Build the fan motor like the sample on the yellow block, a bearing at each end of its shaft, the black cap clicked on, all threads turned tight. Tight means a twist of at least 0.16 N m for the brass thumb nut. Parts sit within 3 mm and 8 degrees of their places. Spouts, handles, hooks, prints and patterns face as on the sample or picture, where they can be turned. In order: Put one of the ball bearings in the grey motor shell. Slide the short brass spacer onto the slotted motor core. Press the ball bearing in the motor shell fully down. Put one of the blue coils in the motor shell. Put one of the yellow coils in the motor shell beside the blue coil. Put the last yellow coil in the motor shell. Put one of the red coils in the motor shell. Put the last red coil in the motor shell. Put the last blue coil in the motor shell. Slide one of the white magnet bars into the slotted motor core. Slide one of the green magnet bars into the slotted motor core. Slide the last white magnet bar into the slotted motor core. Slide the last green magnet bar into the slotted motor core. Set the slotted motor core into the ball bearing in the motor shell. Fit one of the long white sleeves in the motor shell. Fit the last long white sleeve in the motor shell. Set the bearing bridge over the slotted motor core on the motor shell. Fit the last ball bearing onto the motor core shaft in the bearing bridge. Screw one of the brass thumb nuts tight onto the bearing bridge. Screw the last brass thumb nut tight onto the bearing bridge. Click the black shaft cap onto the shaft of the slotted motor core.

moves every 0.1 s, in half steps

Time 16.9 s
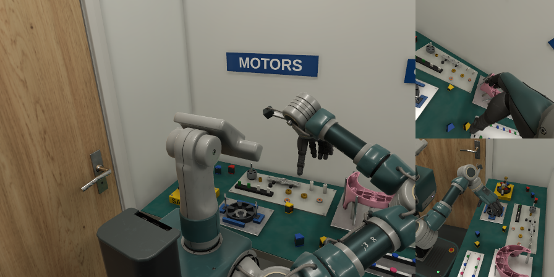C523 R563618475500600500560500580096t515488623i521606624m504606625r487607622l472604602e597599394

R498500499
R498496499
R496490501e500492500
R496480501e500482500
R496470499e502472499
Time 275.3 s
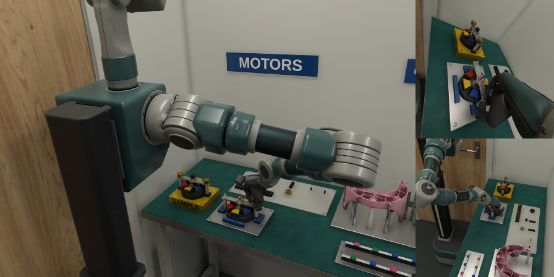C523 R525664489499600500464500593010t519529606i518566608m507544574r490541565l479539559e563576402

R515500496t498500500r500500501
R517500508t498499501
R520500505
R520500497
R517500493t500499500i500497499
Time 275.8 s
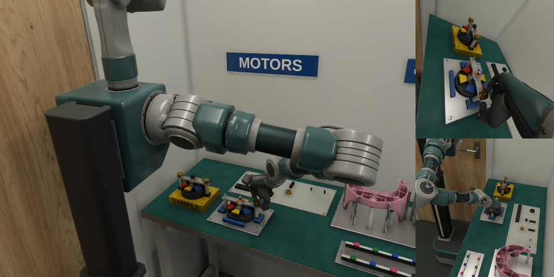C523 R529664489499600500464500593012t517529606i517568608m507544574r490541566l479539559e563575401

R500500515
R481500536i500495499
R476498527
R478498502i500501500
R473498493
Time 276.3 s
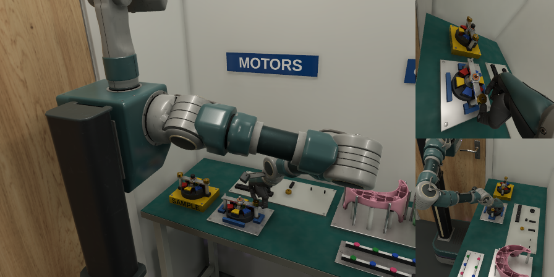C523 R527665492500600500464500593012t515527607i518565607m507544574r490541566l479539559e564578403

R470498496t502502499
R468498504t503503499
R471498508
R489498490t502504498
R512498466t500505497
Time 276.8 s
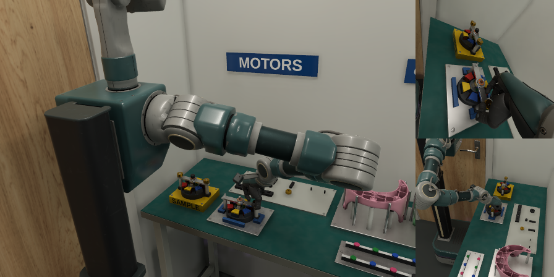C523 R523664491499600500464500593011t519528606i518566607m507544574r490541566l479540559e563579403

R520500472
R515500496t499500500
R517500508t499498501i500499500
R520500507i500498500
R520500497
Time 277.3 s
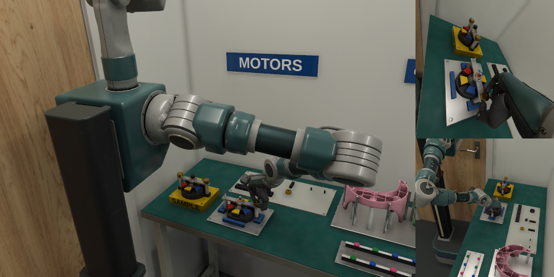C523 R528664490499600500464500593012t518529606i517567608m507544574r490541566l479540559e563575401

R518500489
R512500489i500496499
hold
Ri501494498
hold
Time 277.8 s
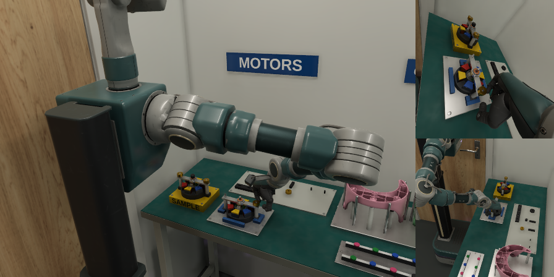C523 R531664489499600500464500593012t518528606i517567608m507544574r490541566l479539559e563574400

hold
Ri501495498
R487500507
R477500529
R470500535
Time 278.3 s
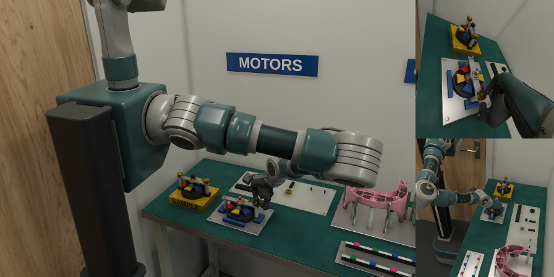C523 R529665492499600500464500593010t517528606i518563607m507544574r490541566l479540559e563576402

R475498515
R477498498500500500500i500502501
R474498495i499503501
R468498498t502502499
R469498506t503503499
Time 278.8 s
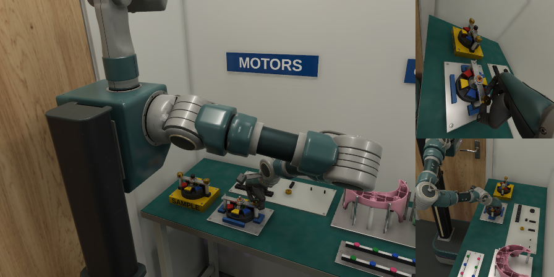C523 R524665491499600499464501593013t517526607i518565607m507544574r490541566l479540559e563578403

R478498502t503503499
R500498477
R518500466t500503498
R518500481t499501499
R513500503t499499500
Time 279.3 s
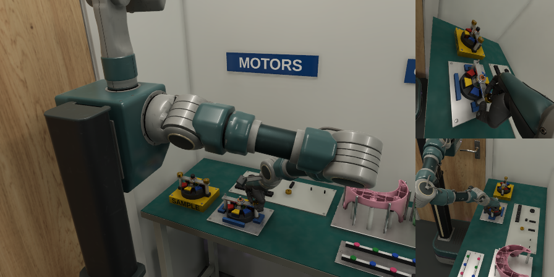C523 R525664488499600500464500593011t518530605i517567608m507544574r490541566l479539559e563575401

R519500509
R523500502t499499501
R521500492i500497499
R510502499
R490502525i501495499
